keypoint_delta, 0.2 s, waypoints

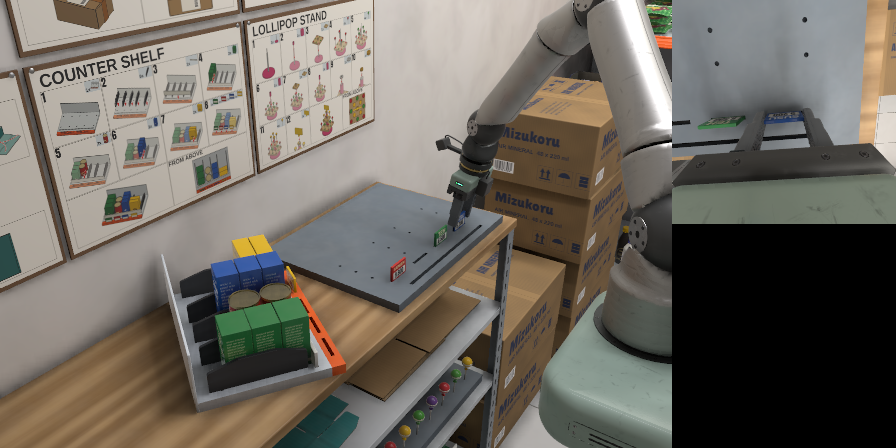R 258 641 1282, -16 98 13, 61 -1 79, 49. Base. Camera 688, -1 45 89, 100 3 0

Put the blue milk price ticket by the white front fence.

R500498500504500505496500495
